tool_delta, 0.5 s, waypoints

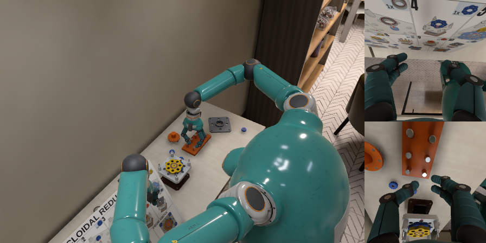R 30 1010 926, 2 99 -12, 94 -6 -34, 24, tips 0 -22 146, 12 20 147, -12 20 146. L -139 863 490, 1 100 -1, 58 0 82, 73, tips 0 46 146, 12 -44 147, -12 -45 147. Base. Camera 1082, -2 69 73, 100 2 0

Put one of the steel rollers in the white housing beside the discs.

R503500531500500500499t500500500i500500500m500500500 L500500500500500500499t500500500i500500500m500500500 B500500500
